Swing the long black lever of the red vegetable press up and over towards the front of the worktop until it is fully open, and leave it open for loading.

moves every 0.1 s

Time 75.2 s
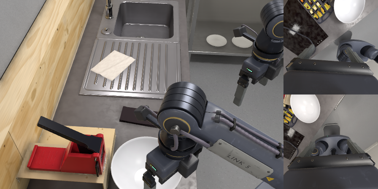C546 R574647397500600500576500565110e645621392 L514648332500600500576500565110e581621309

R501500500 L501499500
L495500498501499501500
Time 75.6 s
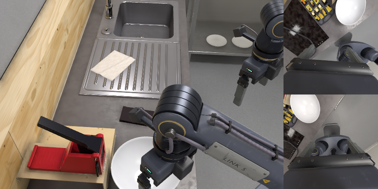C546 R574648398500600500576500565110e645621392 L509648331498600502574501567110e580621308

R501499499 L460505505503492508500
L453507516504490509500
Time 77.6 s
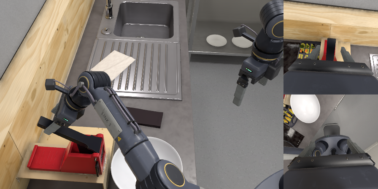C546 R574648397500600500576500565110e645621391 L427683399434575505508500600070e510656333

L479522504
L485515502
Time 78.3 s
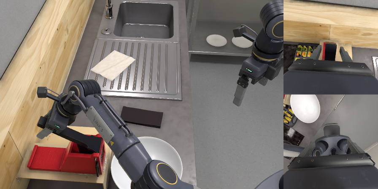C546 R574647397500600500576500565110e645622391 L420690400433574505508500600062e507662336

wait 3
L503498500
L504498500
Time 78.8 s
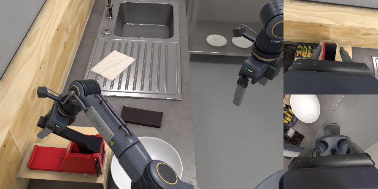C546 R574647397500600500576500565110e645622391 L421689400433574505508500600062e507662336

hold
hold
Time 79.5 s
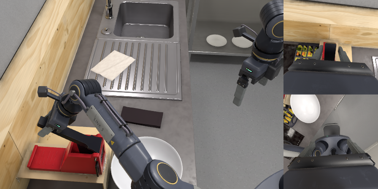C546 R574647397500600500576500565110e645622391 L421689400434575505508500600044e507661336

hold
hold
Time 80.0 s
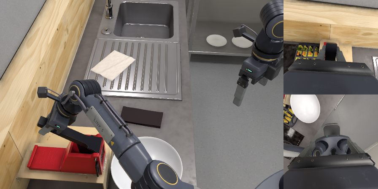C546 R574647397500600500576500565110e645622391 L421689400434575505508500600032e507661336

L509490501500500500504
L516482501500500499500
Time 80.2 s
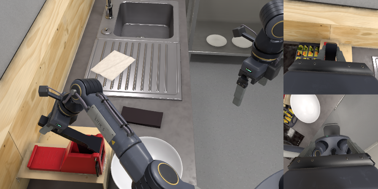C546 R573647397500600500576500565110e645622391 L422687399433574505507500600032e508660336

L524474500500500498500
L533470500500500497500
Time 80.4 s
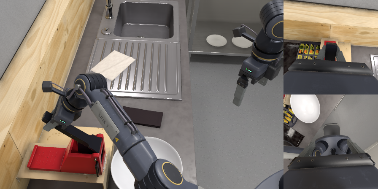C546 R574647397500600500576500565110e645622391 L427682399434575505507500600032e509658335

L541468499500500496500
L550469498499501495500e513480490
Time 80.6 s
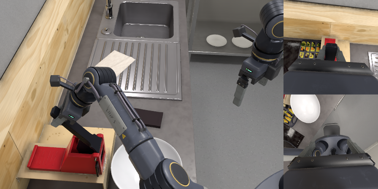C546 R574647397500600500576500565110e645622391 L435677399436577505507500600032e512653332

L554473498499500495500
L555478498500500496500
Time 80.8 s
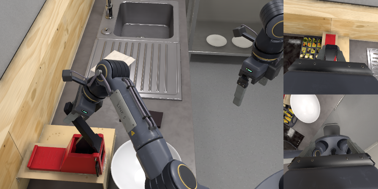C546 R574647397500600500576500565110e645622391 L446672398438579504507500600032e515649329

L557484498500501495500
L559490498500501495500
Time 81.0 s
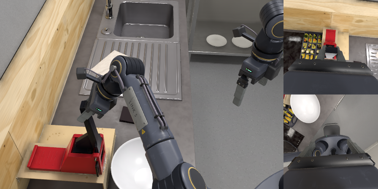C546 R574647397500600500576500565110e645622391 L457670397440580505508500600032e519645325

L559497498500501495490
L560503498500500495504e513487485
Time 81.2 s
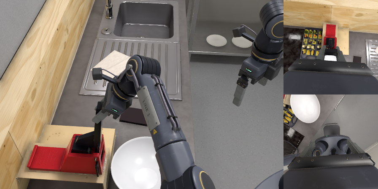C546 R574647397500600500576500565110e645622391 L468671396442581505508500600032e522641321

L558510498500499495500
L558516498500500495500
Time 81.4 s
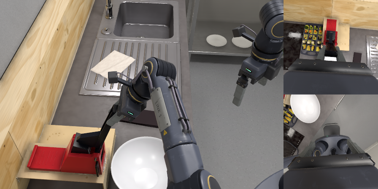C546 R573647397500600500576500565110e645621392 L478674395443582504507500600032e525638318

L556523498499501493500
L552528498499500493490
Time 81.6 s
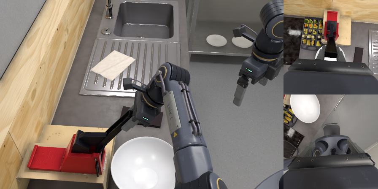C546 R574647397500600500576500565110e645621392 L488679395446584504508500600032e528636315

L546533499500500494500
L542537499500501495500e501500497
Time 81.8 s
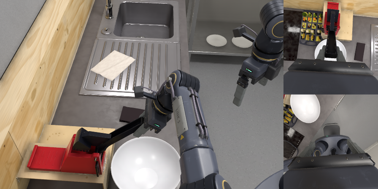C546 R574647397500600500576500565110e645621392 L496687394448585504508500600032e530635314

L535537499500500496504e496503500
L529536500500500495500
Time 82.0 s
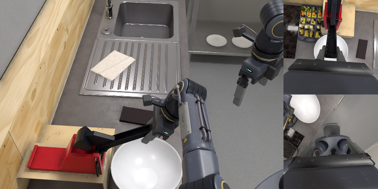C546 R574647397500600500576500565110e645621392 L502695394450586504507500600032e529636314

L522532500500501495500
L517527500500501495490
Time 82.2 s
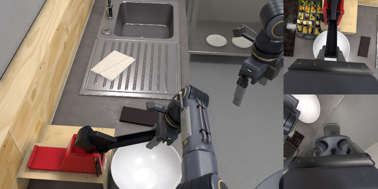C546 R574647397500600500576500565110e645621392 L505701393452588504508500600032e528636314

L513521501
L509515501500500498500
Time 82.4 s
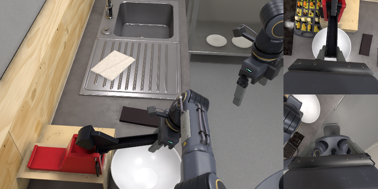C546 R574647397500600500576500565110e645621392 L507705393454588503508500600032e527637315

L507510501500500499504
L506506501
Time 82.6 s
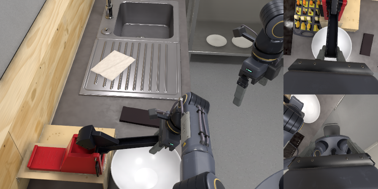C546 R574647397500600500576500565110e645621391 L508707393454588503508500600032e527637315

hold
hold
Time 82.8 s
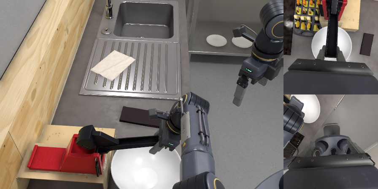C546 R574647397500600500576500565110e645621391 L508707393454589503508500600032e527637315

hold
hold
hold
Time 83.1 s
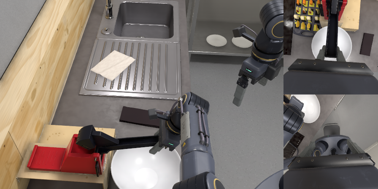C546 R574648397500600500576500565110e645621392 L508707393454589503508500600032e527637315

L505500501500500499540
L505499501500500499540
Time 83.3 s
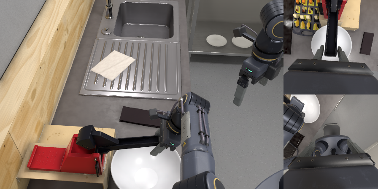C546 R574647397500600500576500565110e645621391 L509707393455589503508500600053e527637316

L502497500500500500540
L502495499500500500540
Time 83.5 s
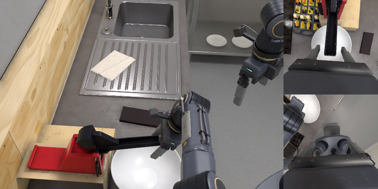C546 R574647397500600500576500565110e645621391 L509707394455589503508500600072e527637316

L505489498500500498538
L508481497500500496500
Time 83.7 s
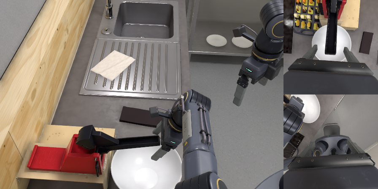C546 R574647397500600500576500565110e645621391 L510704393457590504508500600097e528637315

L510470492499500493500e509495489
L510460488499500490500e512493486
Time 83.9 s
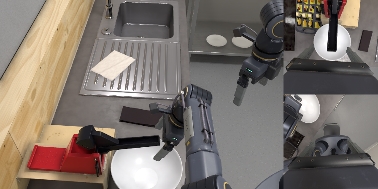C546 R574647397500600500576500565110e645621391 L512697391462592503508500600110e530635313

L509452485499500488500e515492484
L508449483499500488500e515492487
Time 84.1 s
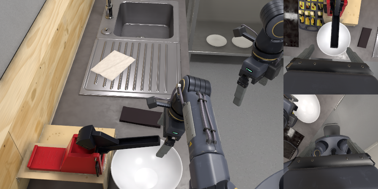C546 R574647397500600500576500565110e645621391 L513687388470595503508500600110e533634309

L507452482499500488500e511495490
L505458484499500490500
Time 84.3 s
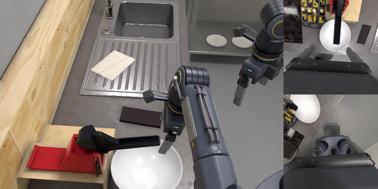C546 R574647397500600500576500565110e645621391 L514678385478597502508500600110e536632307

L503469487499500492500
L502478491499500495500
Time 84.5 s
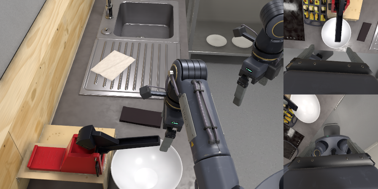C546 R574647397500600500576500565110e645621392 L515672382483598502508500600110e537632306

L502489495499499497500
L502495498
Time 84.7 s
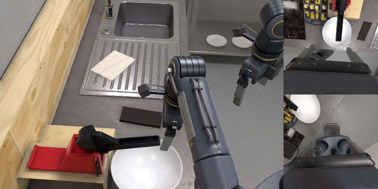C546 R574647397500600500576500565110e645621392 L515670382485599501508500600110e537632306

L501499499500500500500
hold
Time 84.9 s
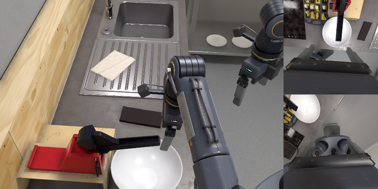C546 R574647397500600500576500565110e645621391 L515670382484599501508500600110e537632306

hold
hold
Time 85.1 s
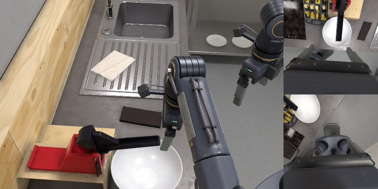C546 R574647397500600500576500565110e645621391 L515670382484599501508500600110e537632306

hold
L501500500
